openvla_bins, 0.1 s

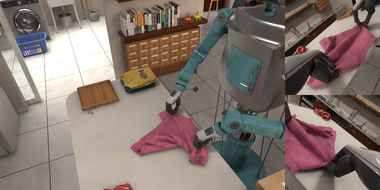R 184 102 1279, 15 86 49, -87 35 -34, 0, tips 16 43 122, 17 57 125, 4 52 123. L 297 242 1101, 5 69 72, 100 -8 1, 7, tips 16 -38 123, 21 -59 124, 4 -60 124. Base. Camera 899, -7 -79 -61

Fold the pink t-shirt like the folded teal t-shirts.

128 128 128 128 128 128 0 128 128 128 128 128 128 128 128 128 127 128 128 128 128 128 0 128 122 125 128 132 127 128 130 127 128 128 128
